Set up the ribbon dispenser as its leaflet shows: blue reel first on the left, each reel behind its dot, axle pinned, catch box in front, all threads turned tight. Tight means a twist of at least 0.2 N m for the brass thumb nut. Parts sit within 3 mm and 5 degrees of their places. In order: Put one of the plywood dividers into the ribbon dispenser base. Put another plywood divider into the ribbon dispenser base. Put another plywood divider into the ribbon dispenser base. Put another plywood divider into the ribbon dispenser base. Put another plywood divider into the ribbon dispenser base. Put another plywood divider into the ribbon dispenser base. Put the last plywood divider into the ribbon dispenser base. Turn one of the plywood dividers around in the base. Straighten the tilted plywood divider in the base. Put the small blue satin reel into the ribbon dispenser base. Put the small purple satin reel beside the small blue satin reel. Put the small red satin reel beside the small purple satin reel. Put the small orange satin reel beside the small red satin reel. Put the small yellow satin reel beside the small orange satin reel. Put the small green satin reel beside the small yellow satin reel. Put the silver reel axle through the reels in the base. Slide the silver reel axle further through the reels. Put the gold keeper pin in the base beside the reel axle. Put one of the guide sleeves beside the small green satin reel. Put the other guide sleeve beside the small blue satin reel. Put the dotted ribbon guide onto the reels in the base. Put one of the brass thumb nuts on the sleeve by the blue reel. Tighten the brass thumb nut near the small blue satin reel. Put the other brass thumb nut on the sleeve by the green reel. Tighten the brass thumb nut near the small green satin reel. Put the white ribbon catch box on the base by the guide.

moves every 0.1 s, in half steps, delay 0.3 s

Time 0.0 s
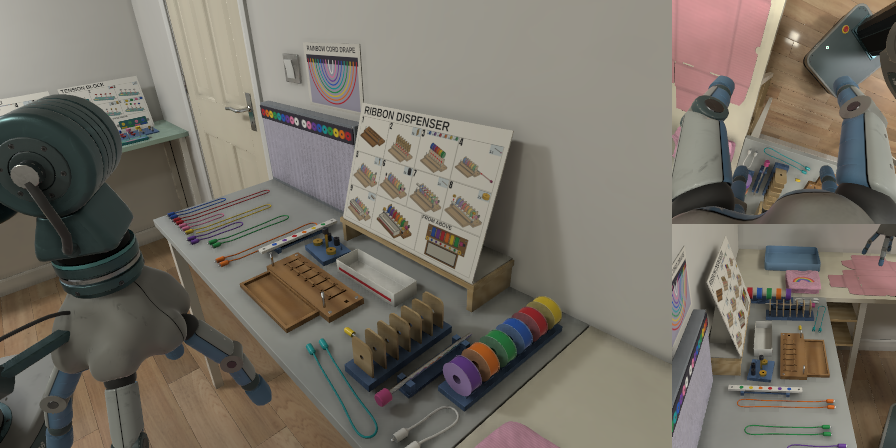C527 R450589322500600500478500598160t500407658i593500658m500593658r407500658e380533327

hold
B503500495
B512500484
B523499468
R504502499 B533499453
B541498442
R500502498 B547497434
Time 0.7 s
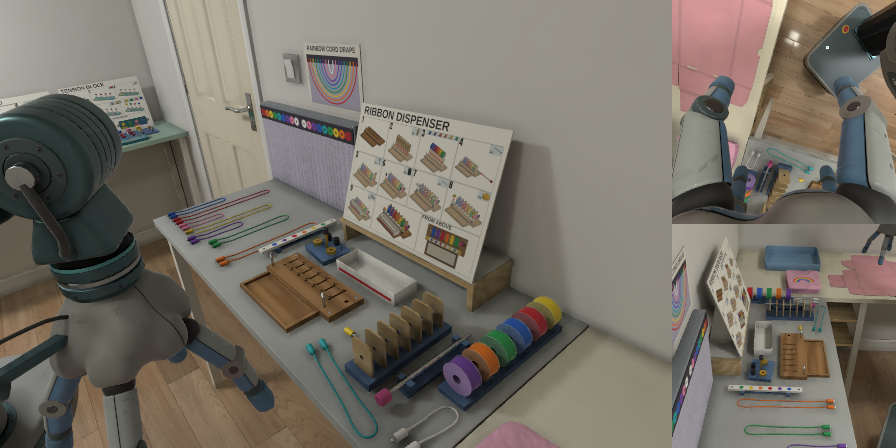C527 R454589317500600500483500599160t500407658i593500658m500593658r407500658e383533326

B550497430
B550497433
B546497438
B540498445
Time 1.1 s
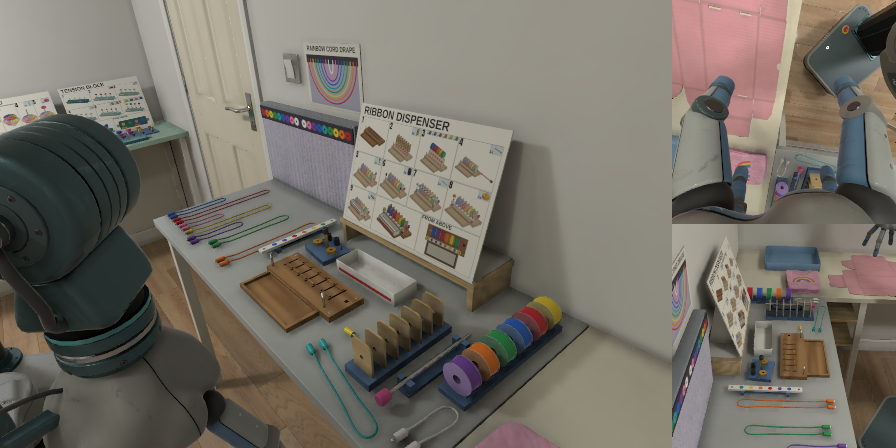C527 R464589295499600500503500600160t500407658i593500658m500593658r407500658e397533318

B532498458
B522499472
B510500488
R499496504 B504500503
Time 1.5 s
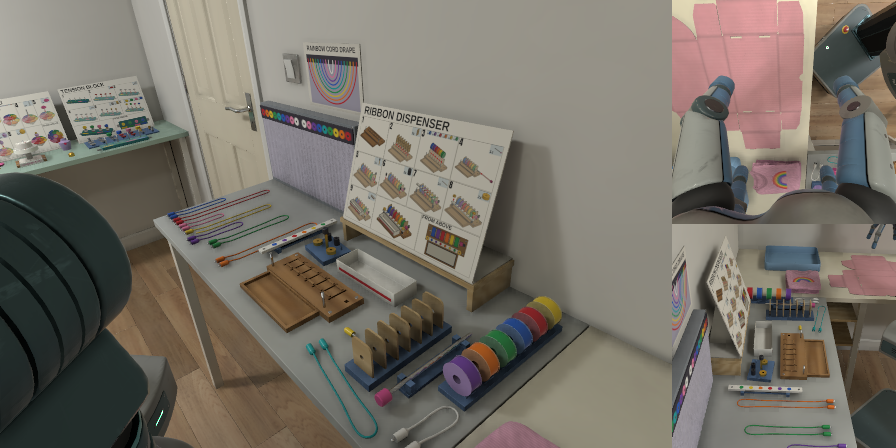C527 R470589275499600500520500598160t500407658i593500658m500593658r407500658e407533309

B505500516
B511500529
B516500542
R502500502 B520501553
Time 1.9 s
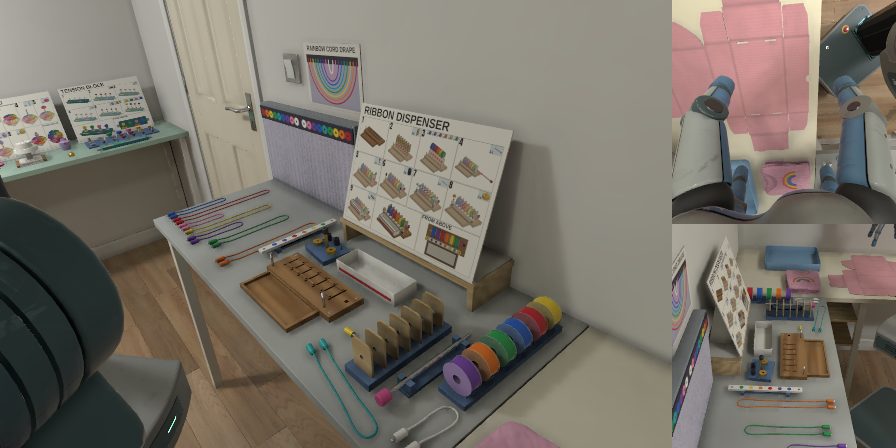C527 R473589275500600500520500598160t500407658i593500658m500593658r407500658e410533308

B523501562
R502500502 B525501567
B528502572
B529502577
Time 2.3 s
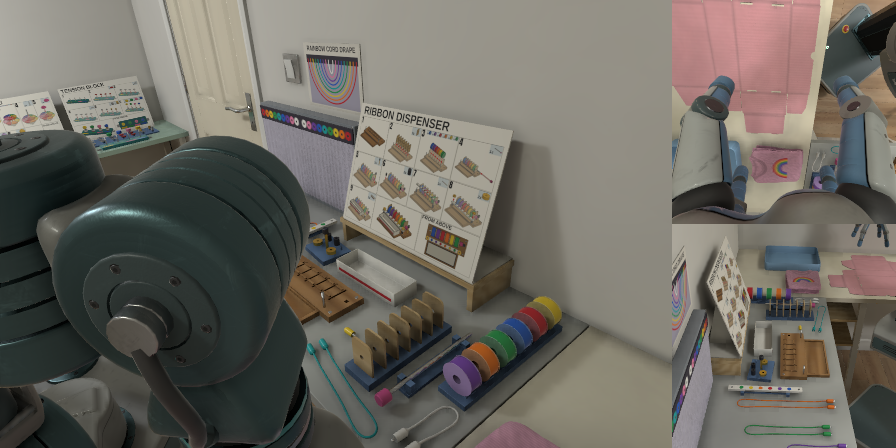C527 R492589289500600500505500600160t500407658i593500658m500593658r407500658e425533313

R502500502 B529502577
B528502574
B527502569
B524502562
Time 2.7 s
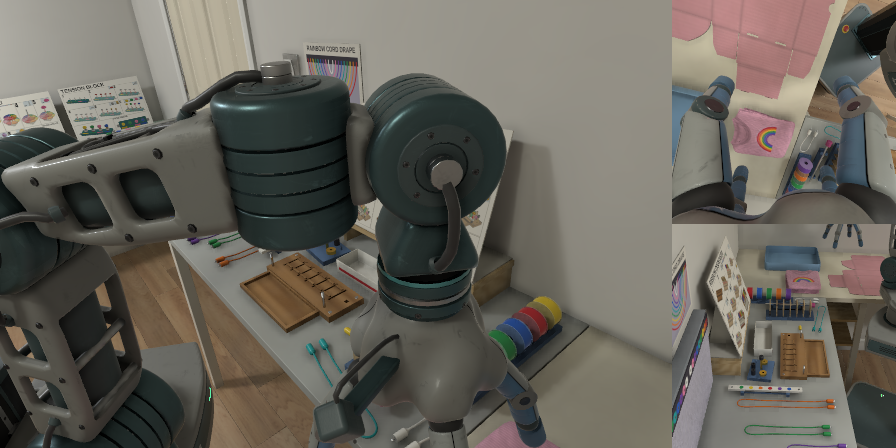C527 R516589316499600500483500598160t500407658i593500658m500593658r407500658e446533324

B521501553
B517501542
B512501530
R499500497 B507500518
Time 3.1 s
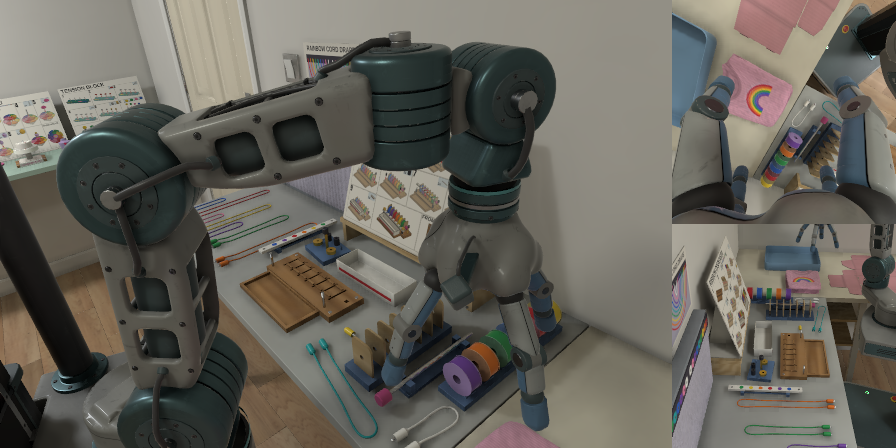C527 R531589343499600500464500593160t500407658i593500658m500593658r407500658e461533337

hold
R500500496
hold
hold
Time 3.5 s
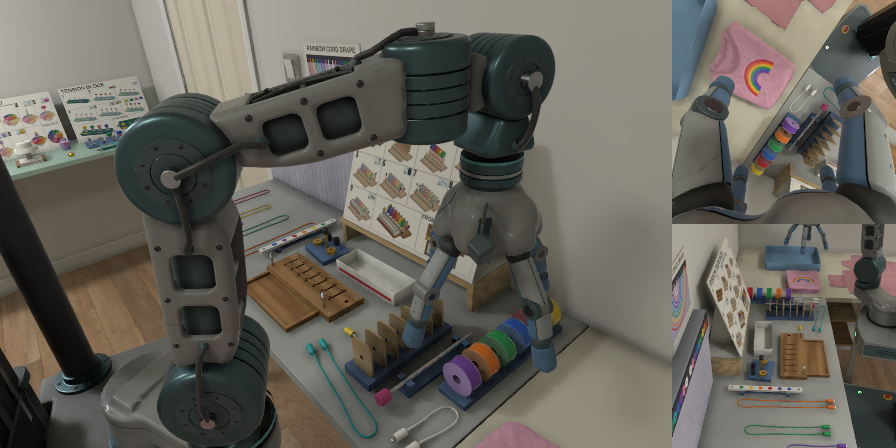C527 R535589352499600500458500591160t500407658i593500658m500593658r407500658e465533342

hold
R492496510500504500500t500502500i498500500m500498500r502500500
R479498524500510500500t500512500i488500500m500488500r512500500e476498516
R459518548500518500500e459498511
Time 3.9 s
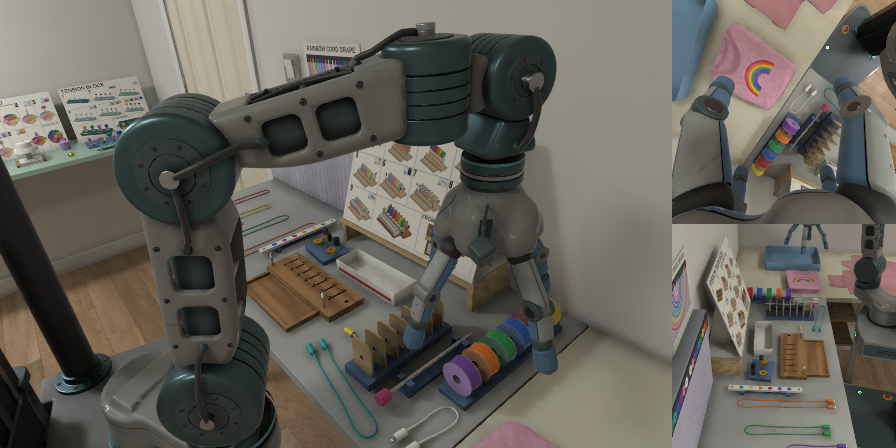C527 R535589352500600500458500591160t500407658i593500658m500593658r407500658e465533342

R442542567500526500500t500511500i489500500m500489500r511500500
R429558577500532500500t500511499i490500499m500490499r510500499
R424568585500534500500t500511500i489500500m500489500r511500500
R421570591500534500500t500511500i489500500m500489500r511500500
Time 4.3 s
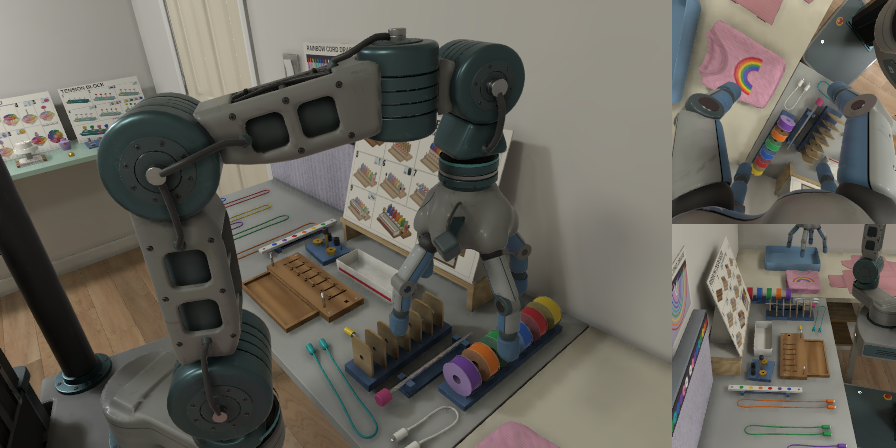C527 R527593361500600500470500595144t500419658i582500658m500582658r418500658e457533344

R422568589502534501500t500512500i489500500m500489500r511500500
R427562582502532501500t500512500i489500500m500489500r511500500
R436556575502528501500t500511500i489500500m500489500r511500500
R452542558502522501500t500512500i489500500m500489500r511500500
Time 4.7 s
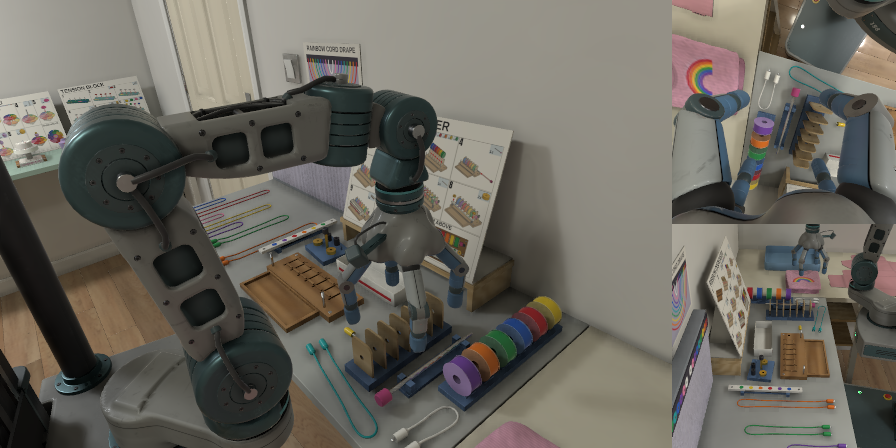C527 R511608379500600499495501600118t500432658i570500658m500570658r430500658e448534343

R466528540503514503500t500512500i489500500m500489500r511500500
R483514519504508502500t500512500i488500500m500488500r512500500
R493504506502502501500t500512500i488500500m500488500r512500500
Rt500512500i488500500m500488500r512500500
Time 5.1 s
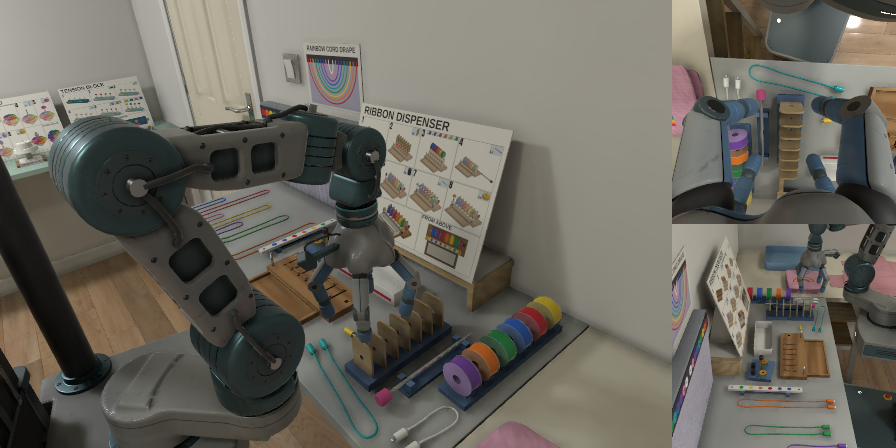C527 R500617391500600499512501599091t500447658i557500658m500557658r443500658e448536344

R500500500t500513500i487500500m500487500r513500500
Rt500513500i487500500m500487500r513500500
Rt500513500i487500500m500487500r513500500
Rt500513500i487500500m500487500r513500500
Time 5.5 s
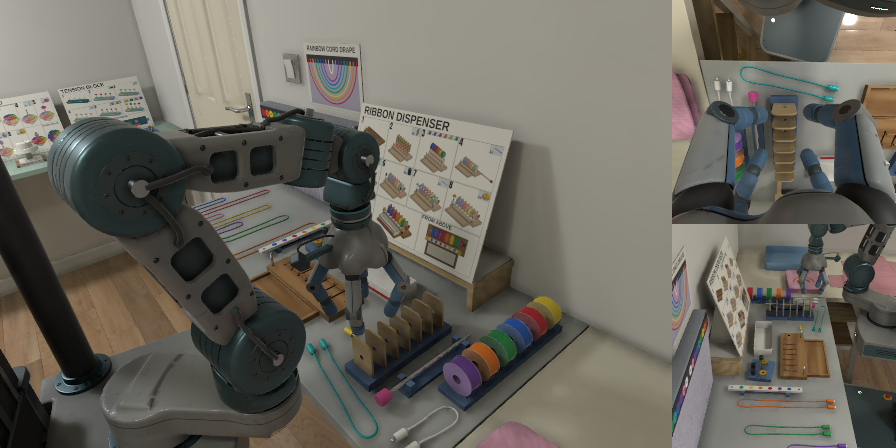C527 R500618392500600500513500599062t500462658i543500658m500543658r457500658e447536344

Rt500506500i487500500m500487500r513500500
Rt500506499i487500499m500487499r513500499
Rt500505498i493500497m500493497r507500497
Rt500515494i482500491m500482491r518500491
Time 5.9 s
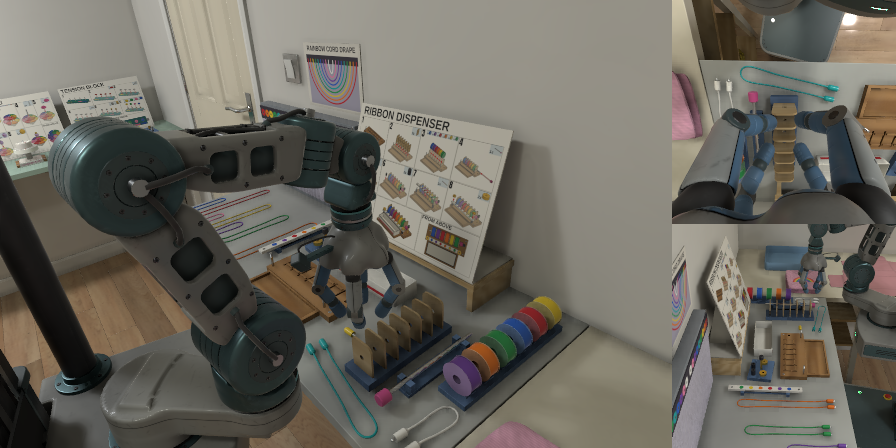C527 R500618392500600500513500599032t500477658i528500658m500528658r472500658e447536344

Rt500504498i493500497m500493497r507500497
Rt500509495i482500492m500482492r518500492
Rt500493504i506500505m500506505r494500505
Rt500501500i499500500m500499500r501500500
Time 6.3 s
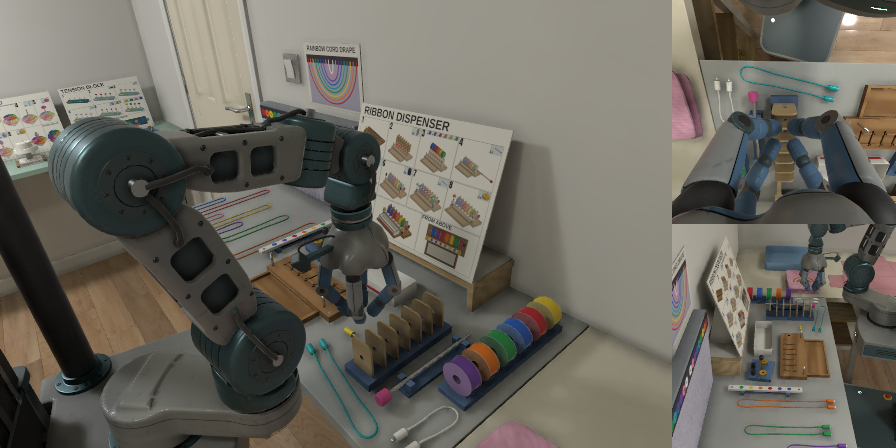C527 R500618391500600500513500599007t500487654i513500653m500513653r487500653e447536344

Rt500493504i509500505m500508505r491500505
Rt500496502i506500503r494500503
Rm500506503
hold
hold
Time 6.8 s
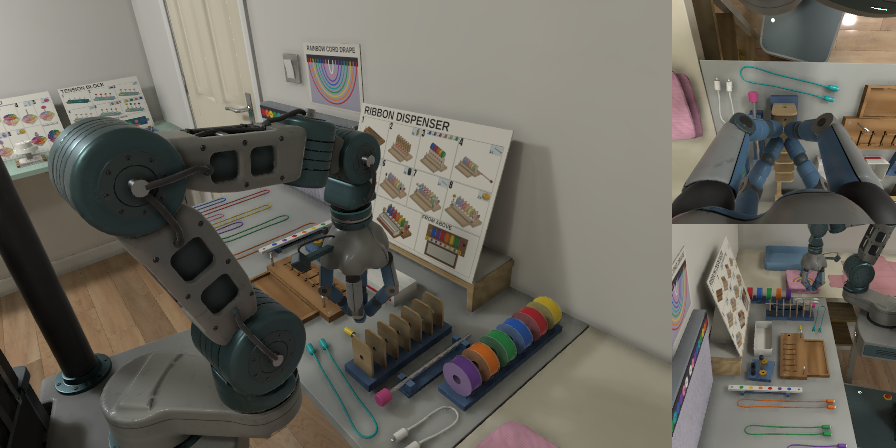C527 R500618392500600500513500599013t500483656i515500655m500515655r485500655e447536344

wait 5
R498520499
R498542499
R496560498e524490504
R496566498e535486504
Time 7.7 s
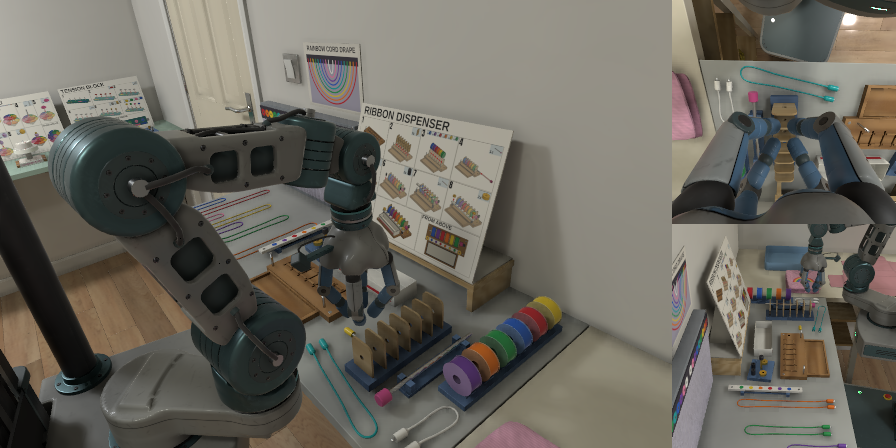C527 R500618392500600500513500599020t500480658i519500658m500520658r481500658e448536344

R495560496500500500500e534488506
R498544499e526492506
R497524501
hold
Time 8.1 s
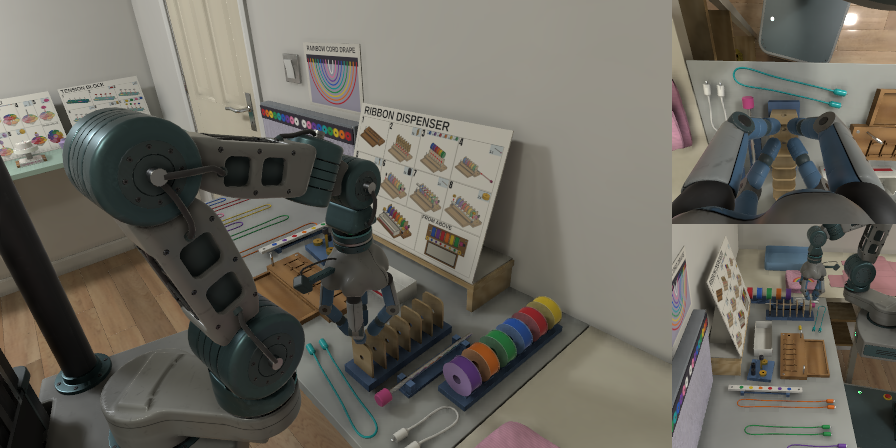C527 R499631391500600500513500599020t500480658i520500658m500520658r480500658e454534346

R500500500
Rt500505500i495500500m500495500r505500500
hold
Rt500505500i495500500m500495500r505500500
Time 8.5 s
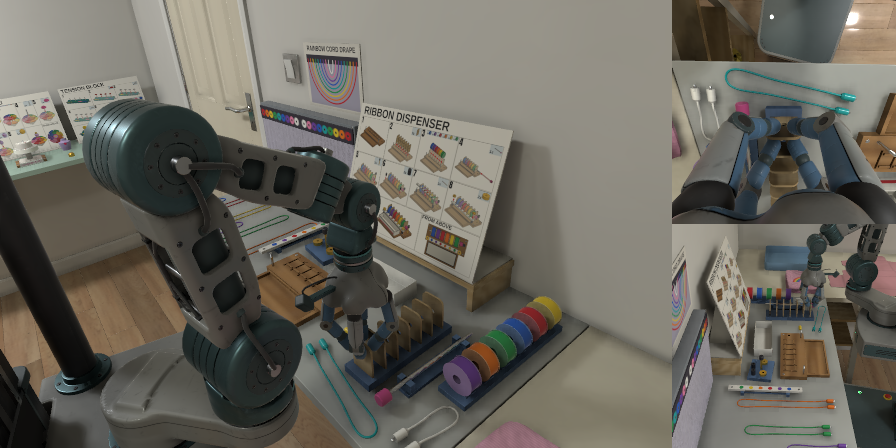C527 R499635391500600500513500599020t500480658i520500658m500520658r480500658e455533346

Rt500505500i495500500m500495500r505500500
Ri495500500m500494500r503500500
Rt500502499i497500499m500497499r503500499
Rt500504497i493500496m500493496r508500496
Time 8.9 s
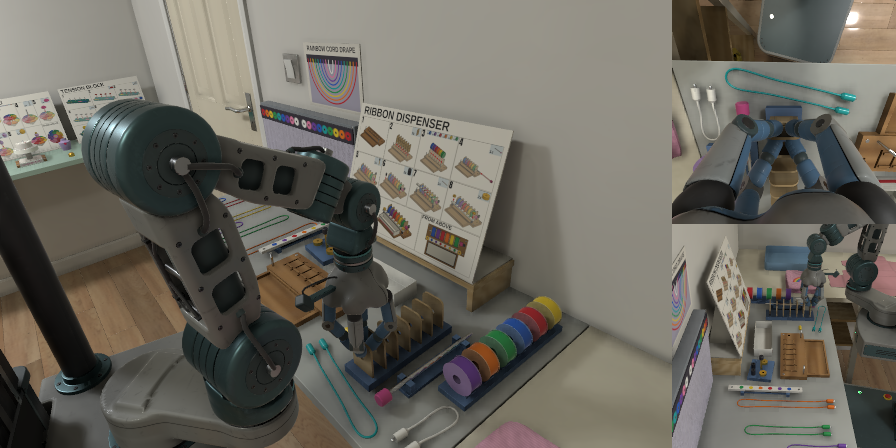C527 R499635391500600500513500599011t500485658i515500658m500515658r485500658e455533346

Rt500507495i489500493m500489493r512500493
Rt500508496i488500493m500488493r513500493
Rt500507496
Rr511500494
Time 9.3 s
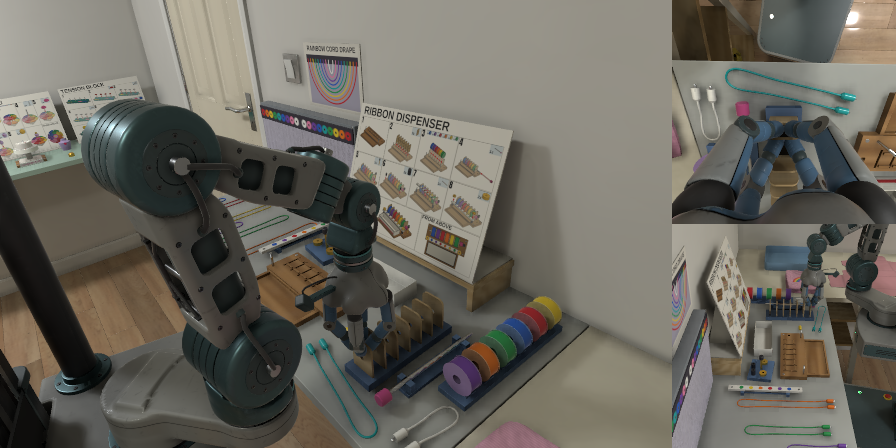C527 R499635391500600500513500599007t500487657i513500657m500513658r487500658e455533346

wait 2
R500478500
R496458505500498500500e495500476
R474462526500486500500e505498476
R448480552499470502500e516498492
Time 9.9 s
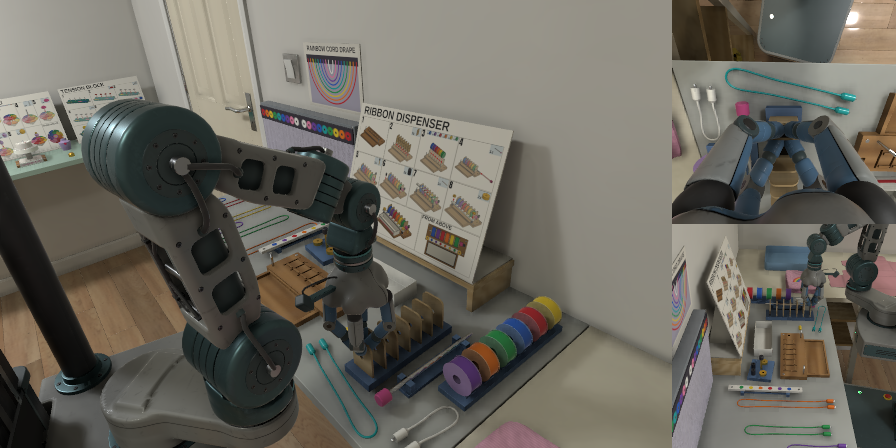C527 R499634391500600500513500599006t500487657i513500657m500513657r487500657e455533346

R427492578499456502500e524500510
R414498592502450501500e527498529
R408500596502446501500
R411500600502444501500
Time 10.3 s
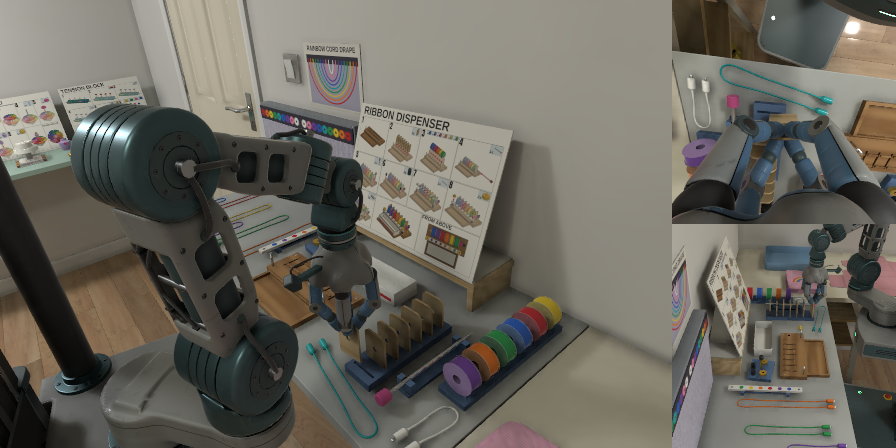C527 R489628401500600499494501600006t500487657i513500657m500513657r487500657e457533343

R420500605499444502500
R430500612499444502500
R442500619502442501500
R454500622502442501500
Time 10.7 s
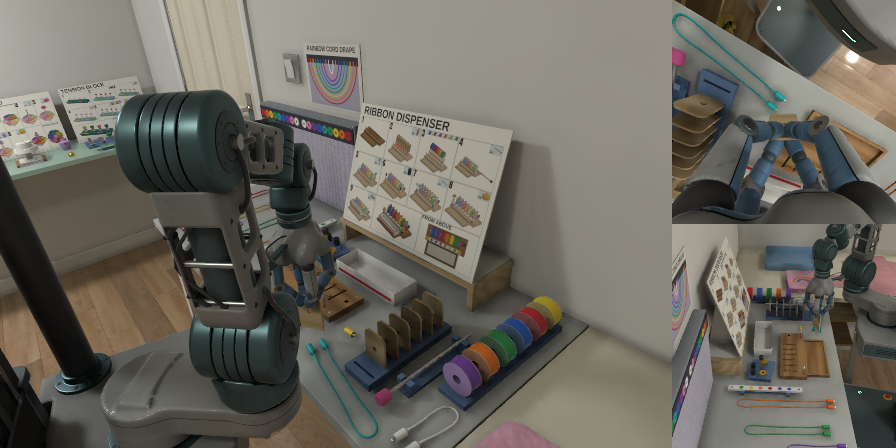C527 R471628422500600499455501590006t500487657i513500657m500513657r487500657e463532357

R468500625502444501500
R479502630502446501500
R489500632503446499500
R494500630503448499500
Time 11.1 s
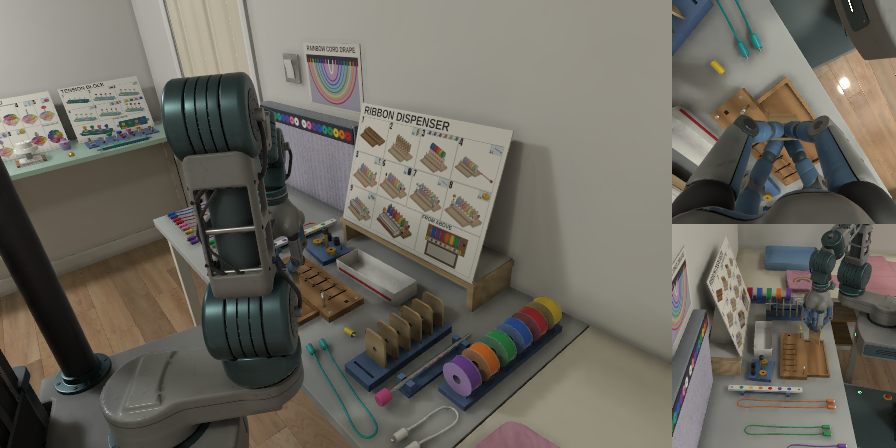C527 R461628447500600499423500564006t500487657i513500657m500513657r487500657e463533382

R497500616503452499500
R500500600503460499500
R502500574503470499500
R503500551503480499500
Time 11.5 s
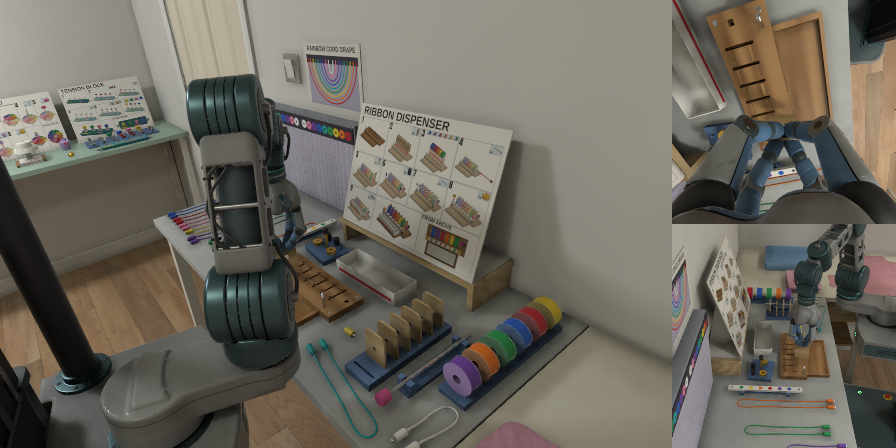C527 R458628474500600499405500531006t500487657i513500657m500513657r487500657e460539406

R502500527503490499500
R503498508
R502500501502500501500
hold
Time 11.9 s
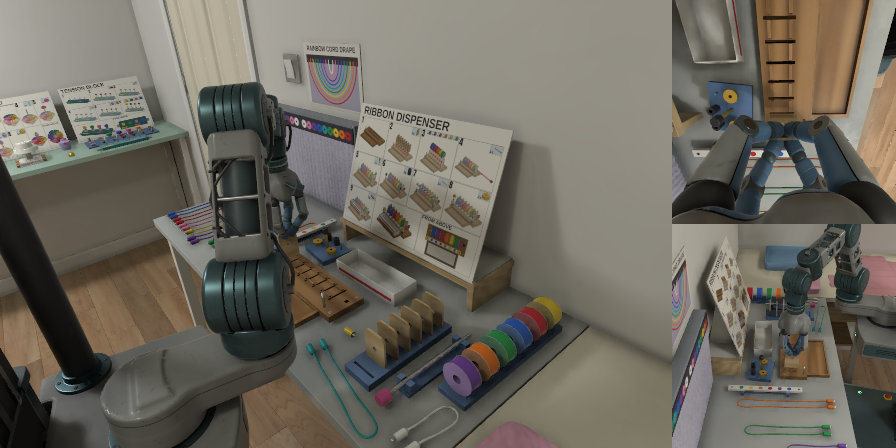C527 R458628485500600499401500515006t500487657i513500657m500513657r487500657e459542416

R501500498
hold
Rt500506498
hold
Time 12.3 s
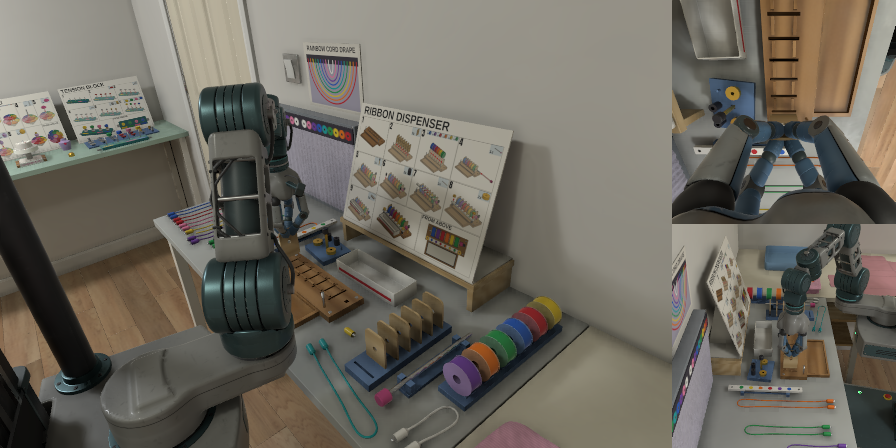C527 R459628485500600500401500514006t500487657i513500657m500513657r487500657e459542416

hold
R503512499499500502500
R503522499
R503526499501500503500
